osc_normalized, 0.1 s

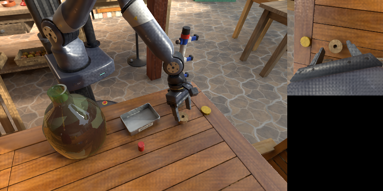R 577 252 65, 36 6 -93, 17 -99 0, 74. Camera 799 -119 588, -55 41 -72, 61 80 -1

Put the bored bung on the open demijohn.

[0.013, 0.005, -0.042, 0.000, 0.000, 0.000, -0.35]
